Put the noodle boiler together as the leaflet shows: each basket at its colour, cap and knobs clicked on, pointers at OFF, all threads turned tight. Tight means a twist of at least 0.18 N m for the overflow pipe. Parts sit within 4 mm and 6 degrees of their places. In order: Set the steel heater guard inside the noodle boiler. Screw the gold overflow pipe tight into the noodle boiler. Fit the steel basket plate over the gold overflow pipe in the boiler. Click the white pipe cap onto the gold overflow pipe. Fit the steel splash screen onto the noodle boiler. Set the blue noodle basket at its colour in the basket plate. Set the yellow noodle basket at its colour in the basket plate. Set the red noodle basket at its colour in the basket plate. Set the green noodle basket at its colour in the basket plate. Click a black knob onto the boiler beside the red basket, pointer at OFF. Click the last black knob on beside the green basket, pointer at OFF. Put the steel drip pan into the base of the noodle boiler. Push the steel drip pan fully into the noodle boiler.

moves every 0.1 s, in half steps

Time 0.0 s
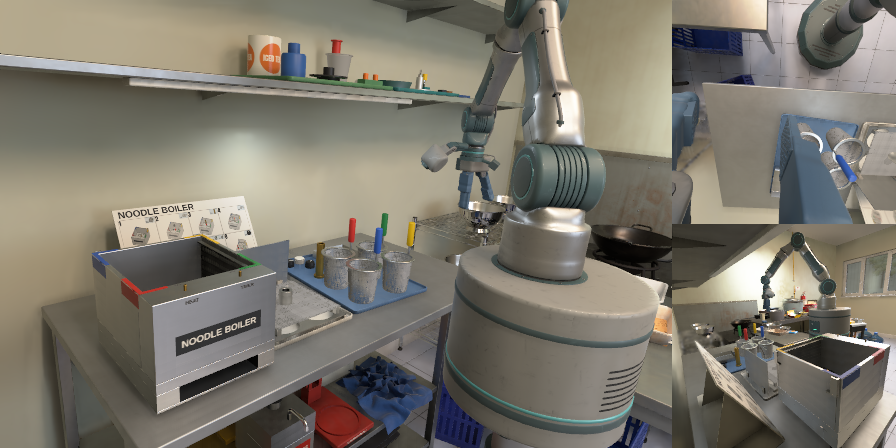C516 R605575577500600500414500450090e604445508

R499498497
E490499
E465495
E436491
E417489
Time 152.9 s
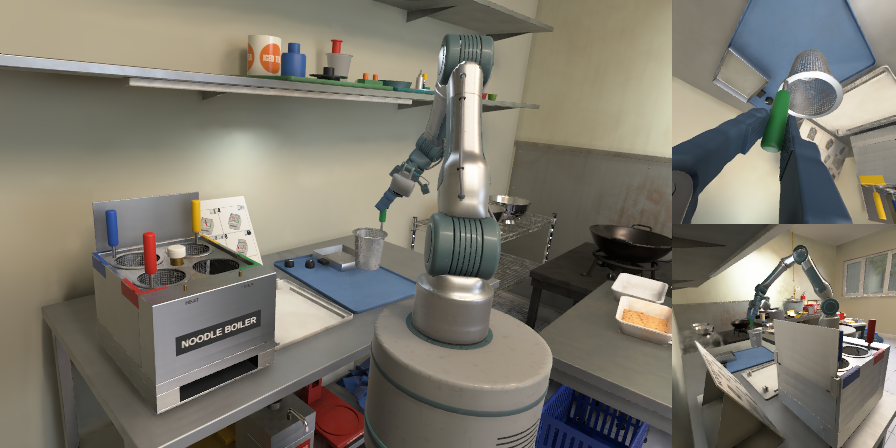C516 R542584595449583521461500408021e569477503

R498496496
hold
hold
B504493500
B510481500
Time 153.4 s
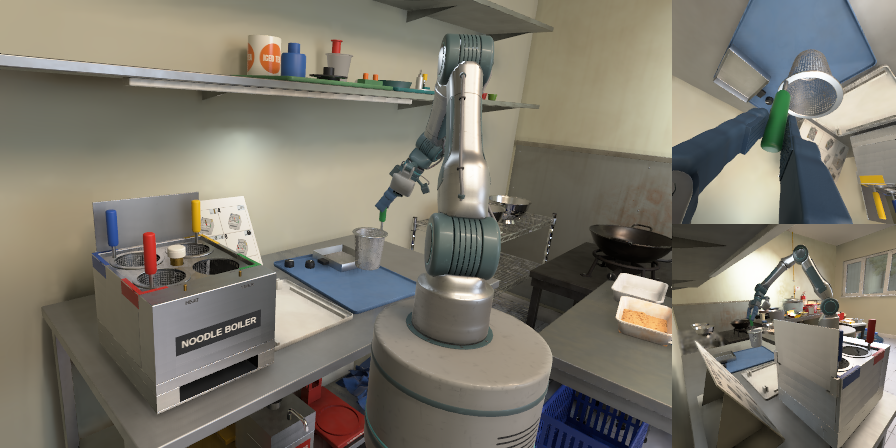C516 R542583597449583522461500408021e570477504

B518468500
B523458500
B527451500
B529447500
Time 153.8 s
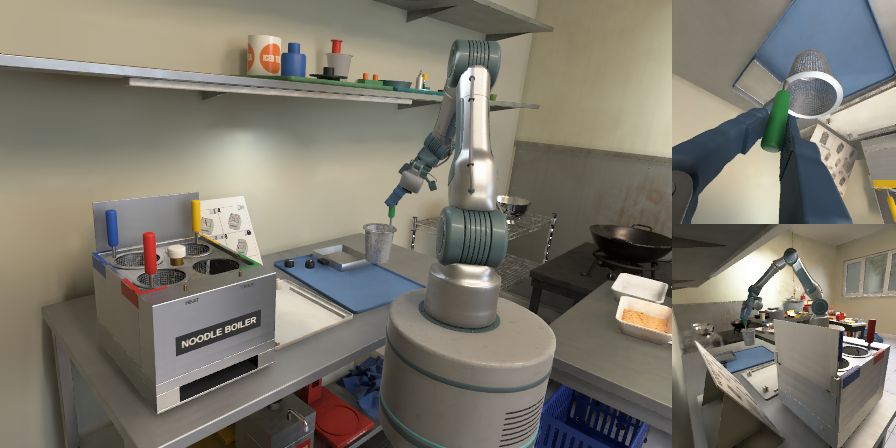C516 R553584615449583521461500408021e579477520

B529447500
B527451499
B522459499
B516471500
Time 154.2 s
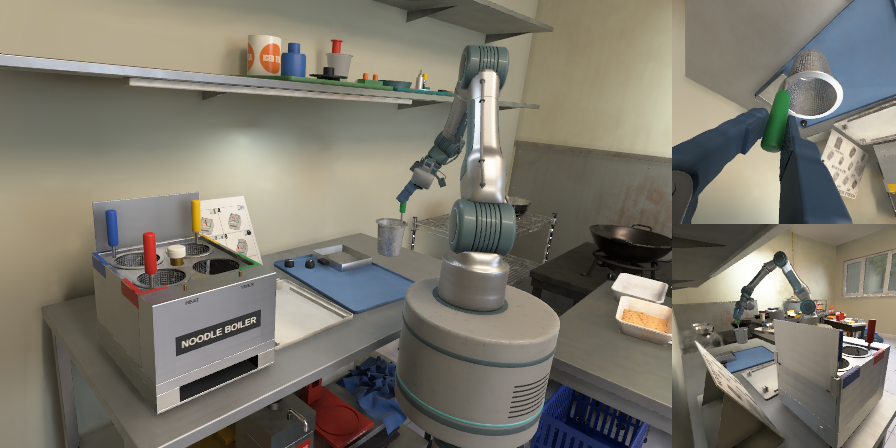C516 R565584634448583521461499408021e591477539

B509484500
hold
hold
hold
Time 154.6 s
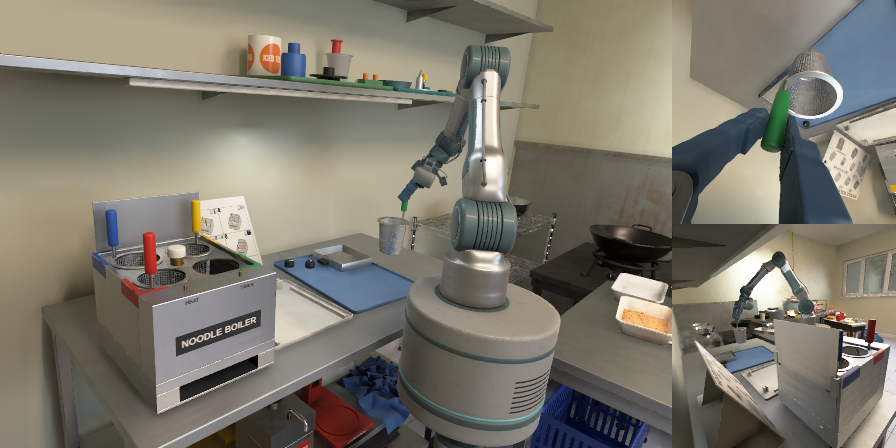C516 R566584635449583521461500408021e593477543

hold
hold
hold
hold
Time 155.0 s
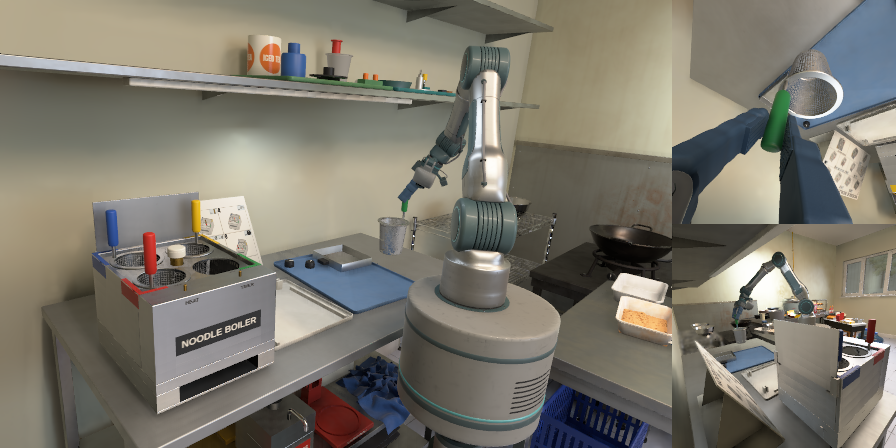C516 R566584636449583521461500408021e593477543

R492492486
R483488475500502500500
R465480452500504500500
R450472432500504500500
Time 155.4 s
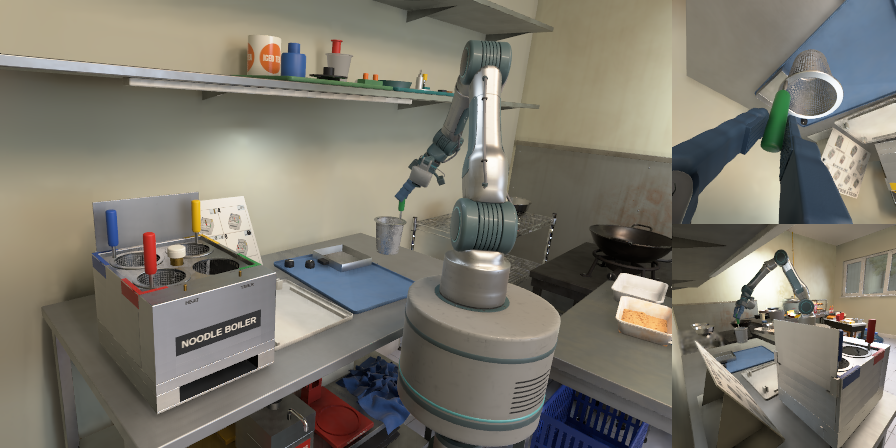C516 R561582629449583523459500409021e591474538

R433464411500506500500
R423458396498508501500
R417456391498510501500
R418456391498512501500
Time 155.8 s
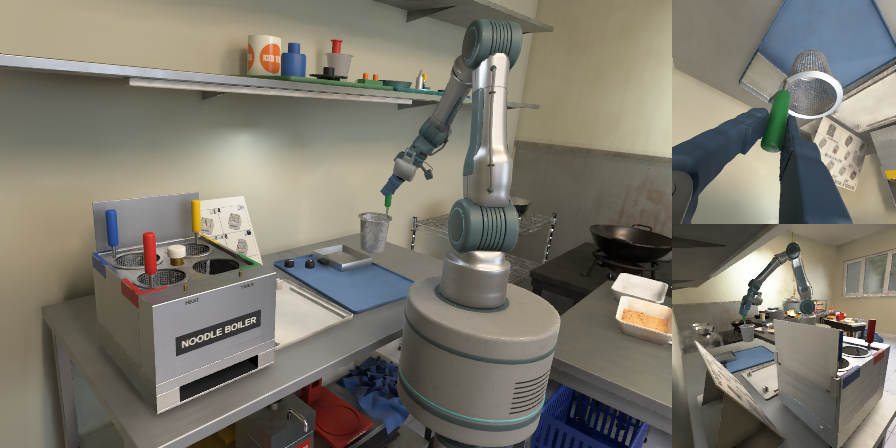C516 R545574609451583526453500412021e587467517

R418458392498512501500
R419458392499514503500
R419456392499514503500
R420456392498514501500
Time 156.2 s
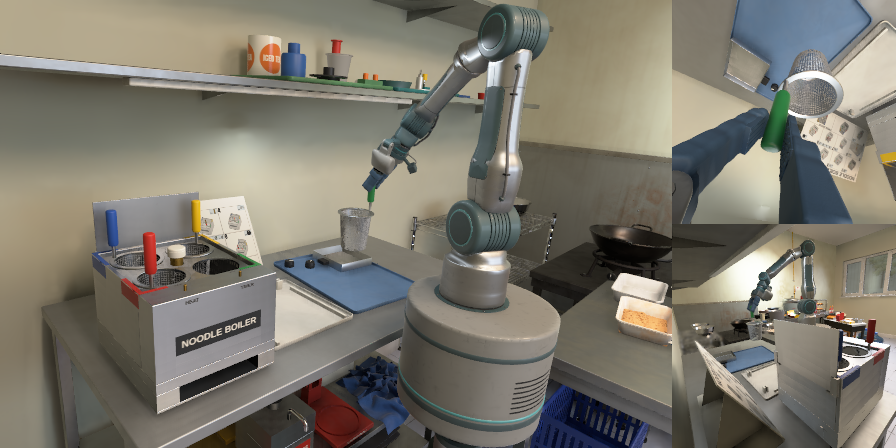C516 R528566587455583532443501418021e589464493

R424458399498514501500
R429462408498514501500
R435466416498512504500
R439468418498512504500
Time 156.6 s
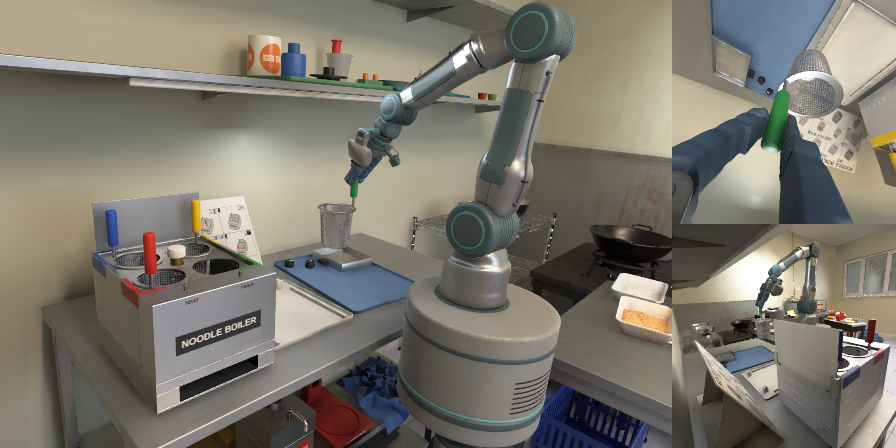C516 R514559568458583537435501424021e599465482

R440466417498512501500
R435464413498512501500
R428464406499514501500
R423462399499516501500
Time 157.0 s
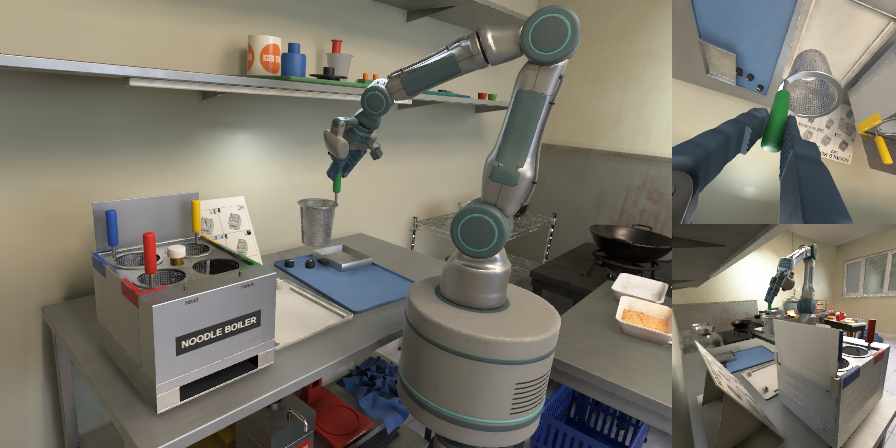C516 R500552550463583541427501432021e605466485

R419458394499516501500
R418460391499516501500
R417460391499516502500
R417460390497516500500
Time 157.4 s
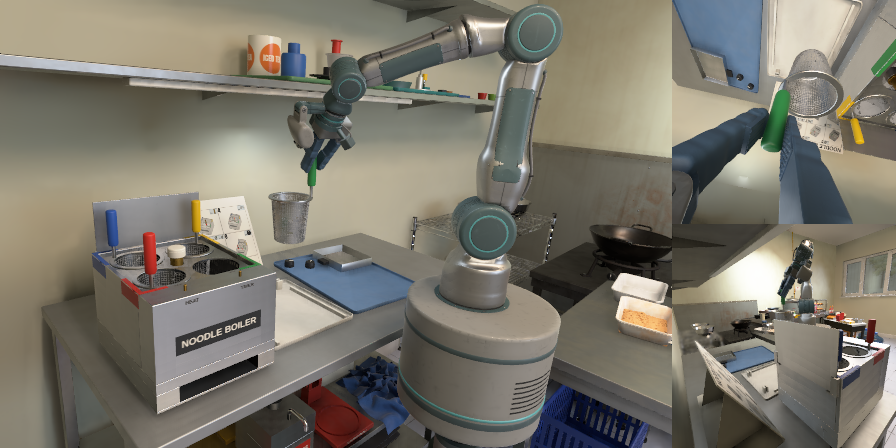C516 R484544528468583546419501441021e597464493

R416462390497514500500
R416466390499514502500
R418472390499512502500
R417478392499512502500
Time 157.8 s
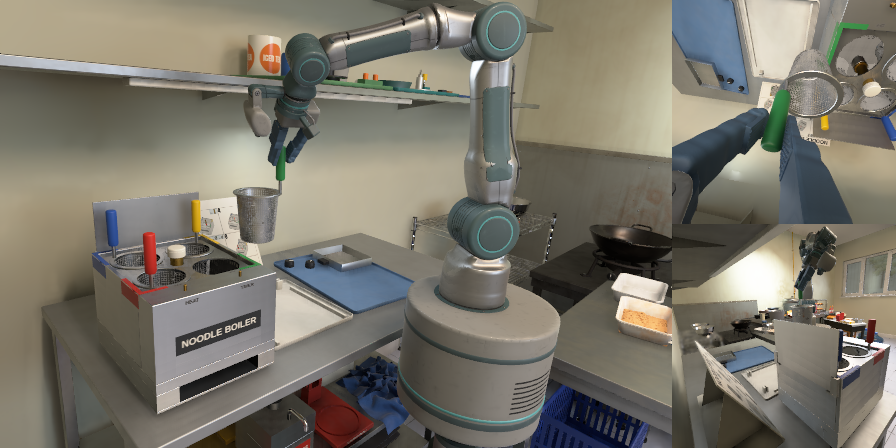C516 R466538505473583548414501449021e578465492

R425490400499510502500
R433502412501508503500
R449514431
R462522448500502500500
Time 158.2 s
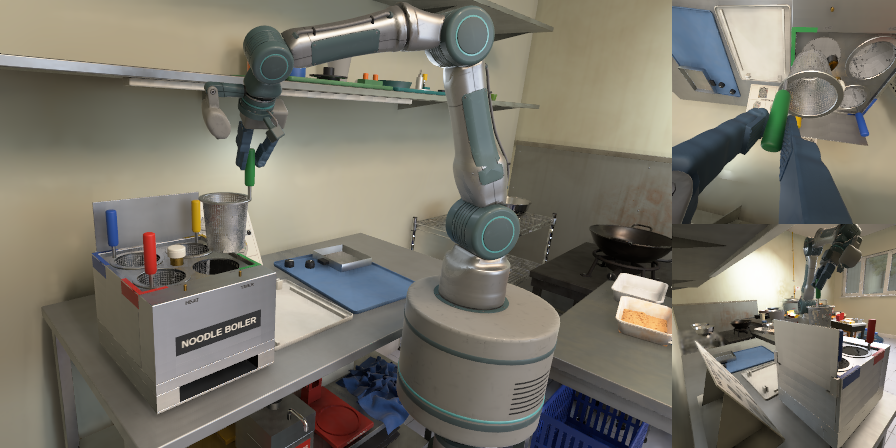C516 R453540488475583550411501454021e560469484

R477520467500502500500
R486514479
R496506491
hold
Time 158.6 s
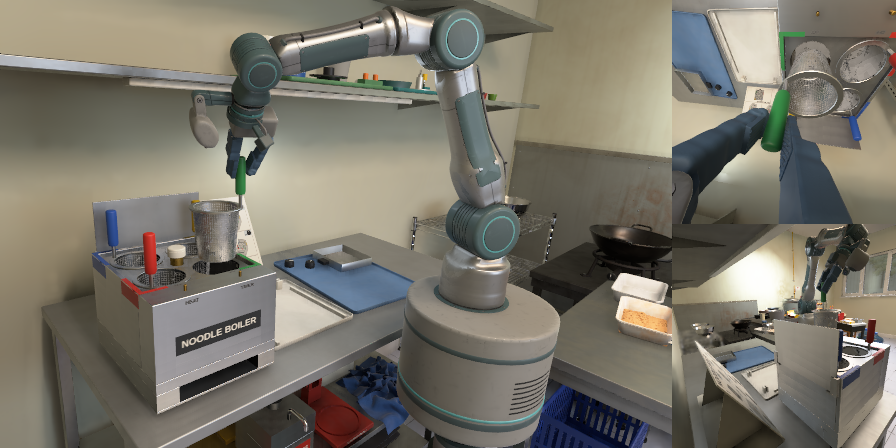C516 R450543485476583550411501455021e555471482

hold
hold
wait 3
R506496501
R508496502
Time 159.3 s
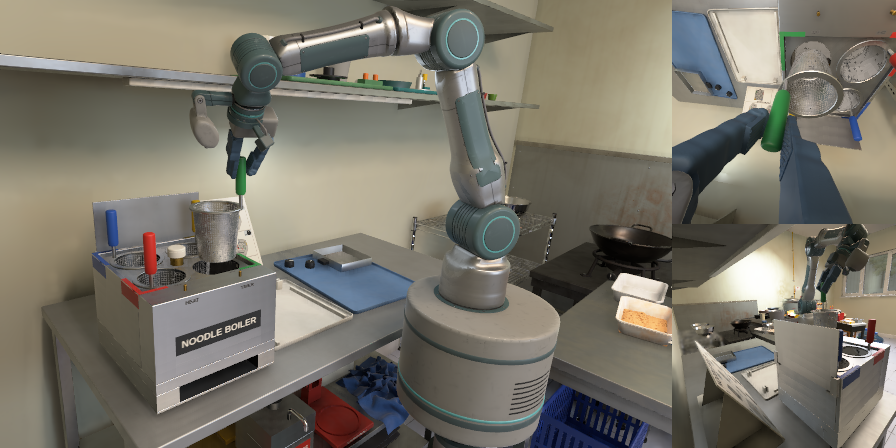C516 R450543485476583550411501455021e555471482

hold
hold
hold
R503508499502502501500
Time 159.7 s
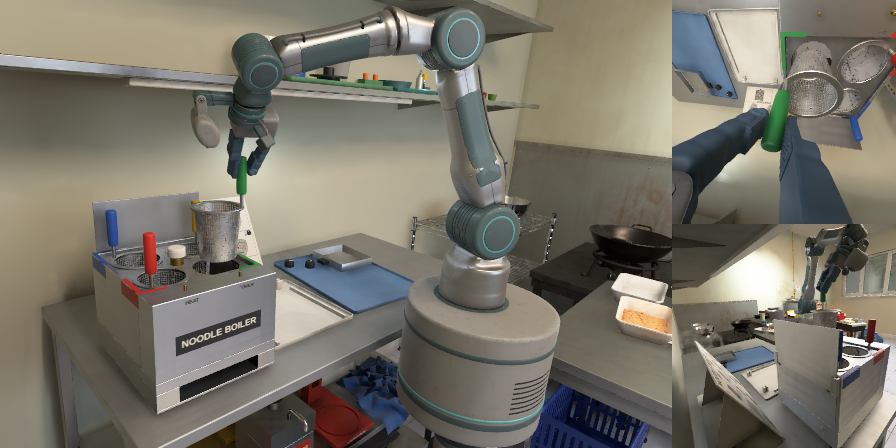C516 R451543485476583550411501455021e555471482

R502520501501504503500
R500540500501504503500
R502556501
R503570499502502501500
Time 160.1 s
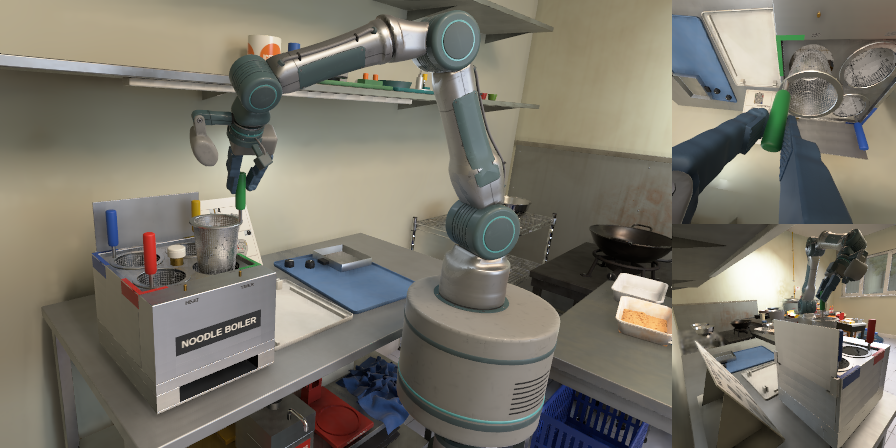C516 R450553486476582551410500457021e553472481

R503578499
R504578497
R505570498
R505554498
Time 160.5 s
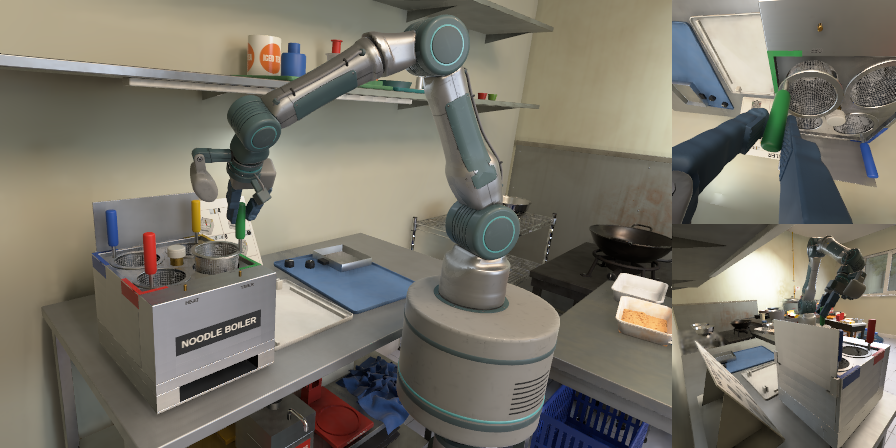C516 R450569486476582552410501457021e547474479

R503538499
R503528499
R503520499
R504514500
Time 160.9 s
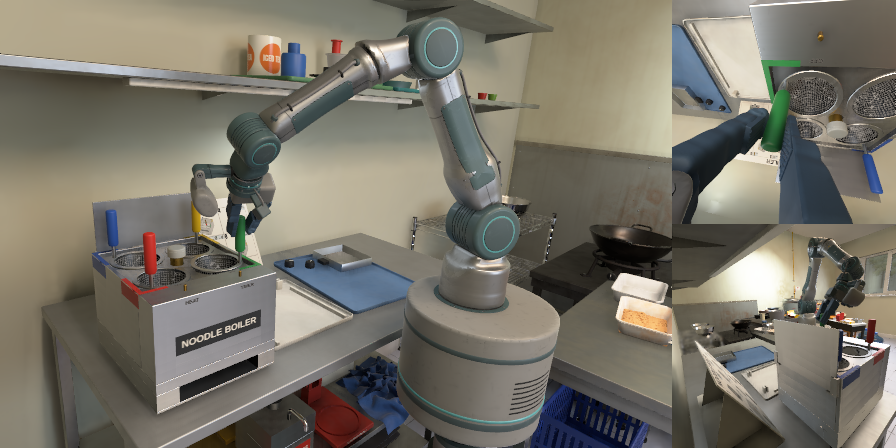C516 R450575486476582552410501457021e545476478

R503510499
R503506499
hold
R504500500500500500500
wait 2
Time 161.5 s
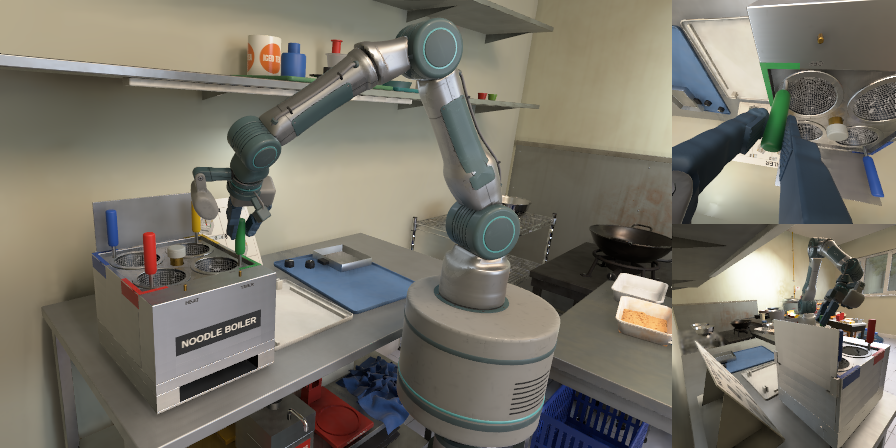C516 R450577486476582551410500457021e544476478

R503500499500498500500
R501500498500496500500
R501498498500496500500
R503500499500498500523
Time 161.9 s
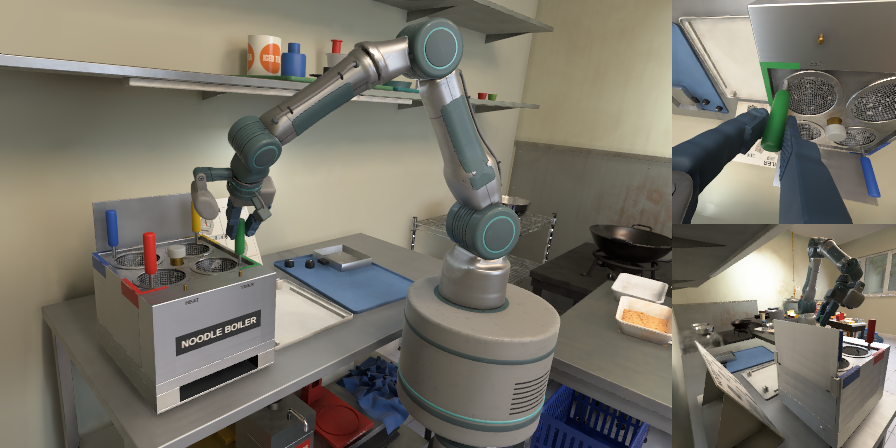C516 R450577485475583551411500455021e544476478

R503500499
hold
hold
R503496499
R497496496
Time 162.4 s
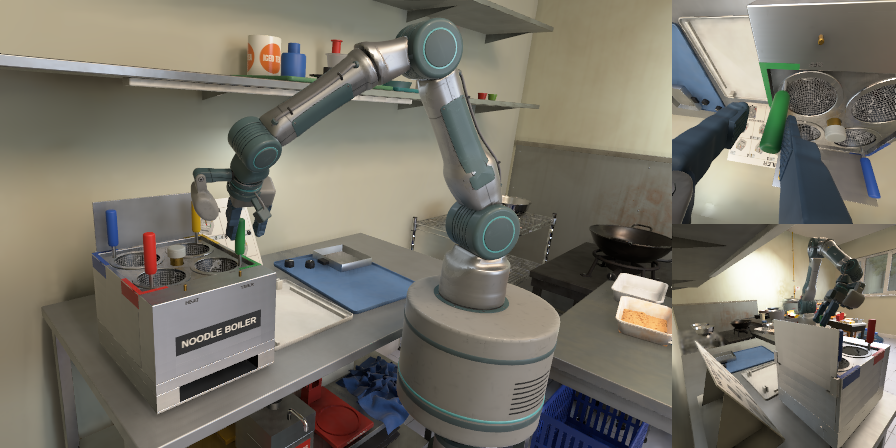C516 R450577485475583551411500455044e544476478

R491492491
R495476488
R505458487
R513440484
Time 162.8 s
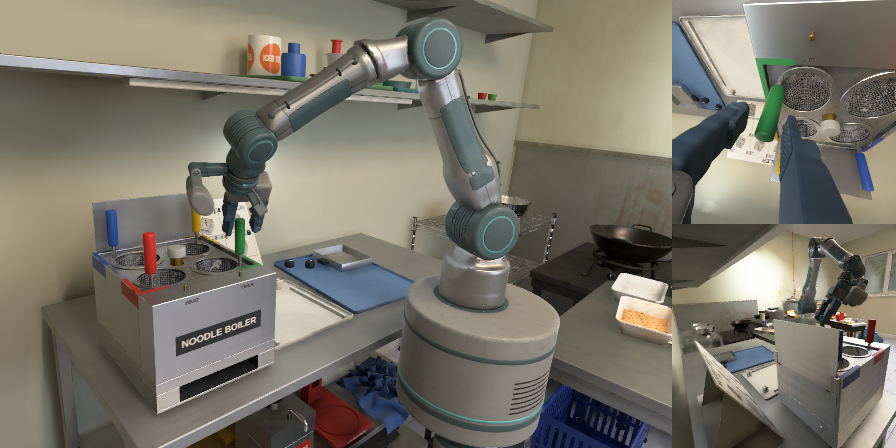C516 R448573483475583551411500455044e545476478

R514434487
R513440502497500501500
R513454527496500500500
R516470557493500496500
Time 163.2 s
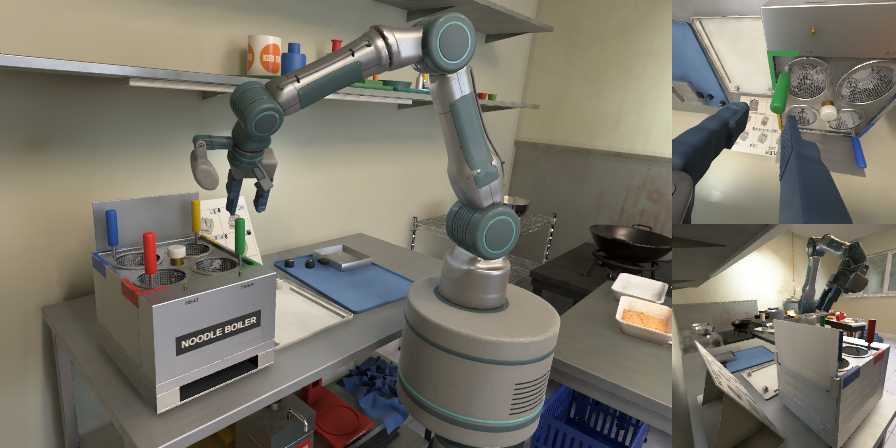C516 R451561484475583549411499455044e551472480

R517486581489500490500
R518508606485498486500
R518524622481494484500
R519538627477490483500
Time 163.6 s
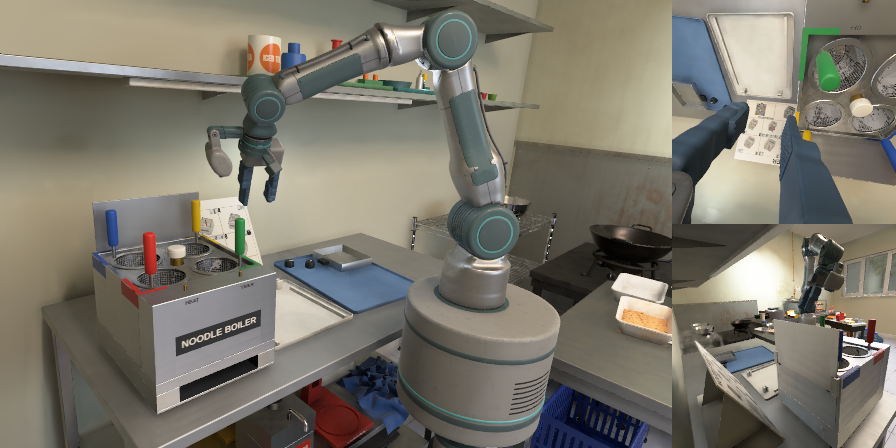C516 R454563505482590539412503453044e554471489

R518542626475486484500
R516546625474480490500
R515548624473476498500
R519550623478474504500
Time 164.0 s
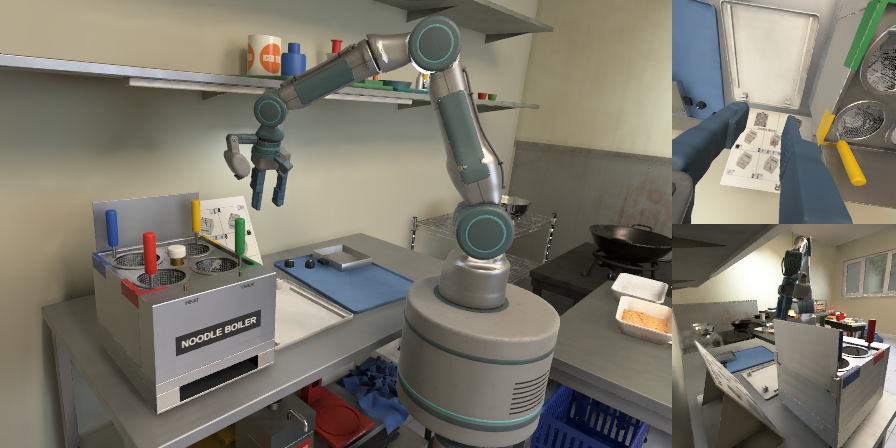C516 R457573531485597518419499441044e552472501

R520552621480474510500
R520556619486472514500
R520558622491472519500
R522560620497474520500
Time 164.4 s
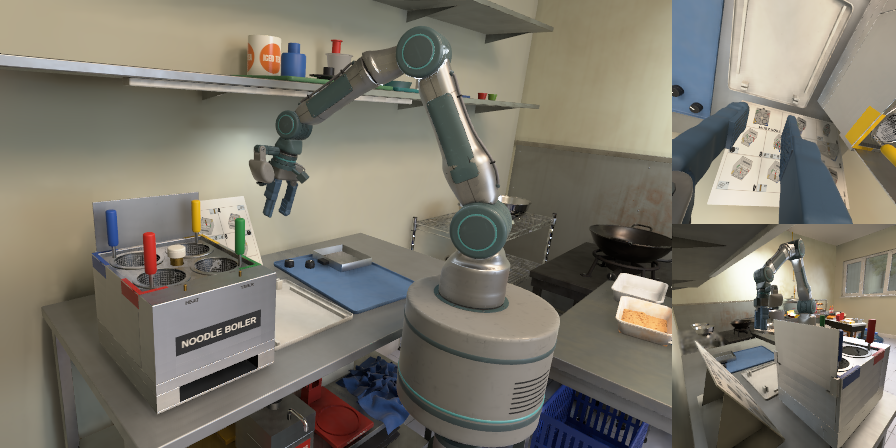C516 R460585556474596502433484428044e549475515

R524562621503476521500
R525562620512478521500
R524562620517480519500
R524562620522482517500
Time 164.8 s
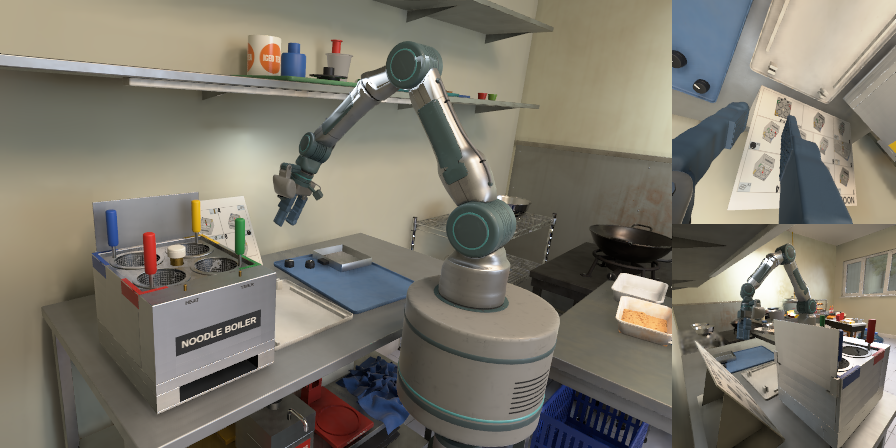C516 R465598582460592502448479417044e547481531

R522564622523486513500
R522568620527488509500
R522570614526490506500
R517570602523492501500
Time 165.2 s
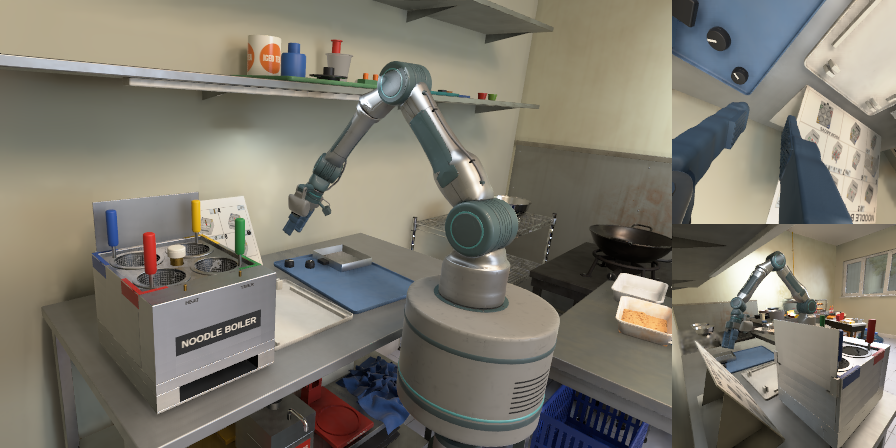C516 R469613607453587512457489410044e545491546

R512568586518494500500
R503562563513496500500
R500552544511496499500
R498536525
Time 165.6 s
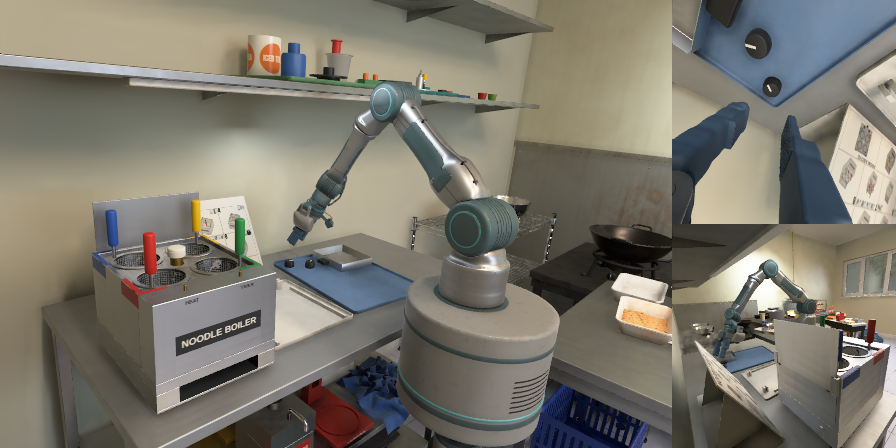C516 R471626623452586519460498408044e542502557

R497520512504498498500
R497508503
hold
hold
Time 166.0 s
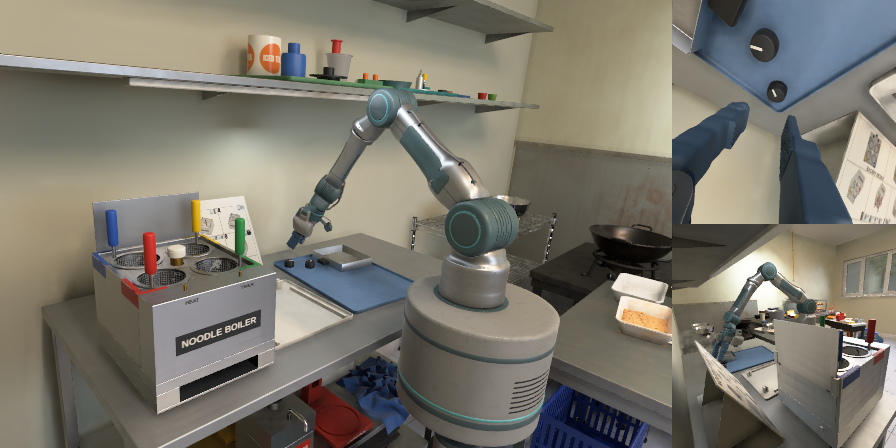C516 R471629625453586520461500408044e540505559

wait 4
R501498497
hold
R501498497
hold
hold
R499506498
